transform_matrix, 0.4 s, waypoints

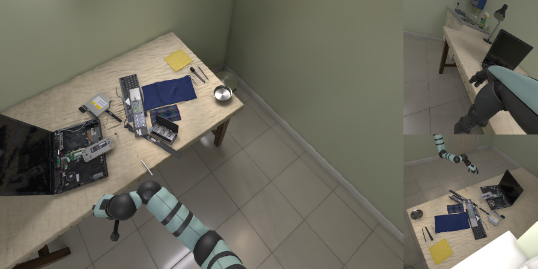R 414 281 864, -10 14 -98, 69 72 3, 92, tips 15 -7 124, 25 100 125, 5 101 125, -11 40 66, -27 37 59. Base. Camera 246 -34 1577, 30 -22 -93, -59 -81 0
matrix: -0.714 0.692 -0.102 0.414 0.679 0.721 0.140 0.281 0.170 0.031 -0.985 0.864; gripper: 0.092; thumb: 0.015 -0.007 0.124; index: 0.025 0.100 0.125; middle: 0.005 0.101 0.125; ring: -0.011 0.040 0.066; little: -0.027 0.037 0.059
base: 0.000 0.000 0.000

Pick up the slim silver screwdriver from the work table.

matrix: -0.344 0.918 -0.197 0.419 0.812 0.396 0.429 0.253 0.472 -0.013 -0.881 0.869; gripper: 0.060; thumb: 0.015 0.011 0.124; index: 0.024 0.083 0.126; middle: 0.005 0.083 0.125; ring: -0.012 0.040 0.066; little: -0.027 0.038 0.059
